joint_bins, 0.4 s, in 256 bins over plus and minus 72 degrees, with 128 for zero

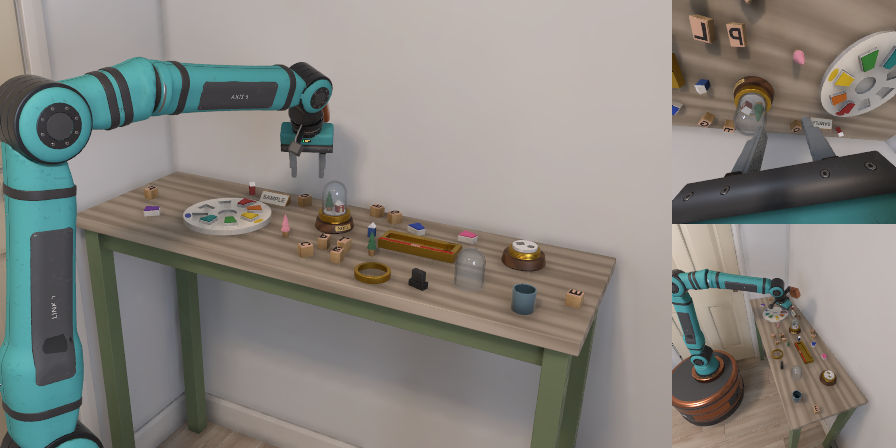R joints 23 2 96 18 66 -48, 710 -204 143, 37 15 -92, -35 94 1, 49. Camera -723 -836 662, 86 34 -38, 37 -93 1

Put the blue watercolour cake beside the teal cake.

134 136 118 117 121 163 114
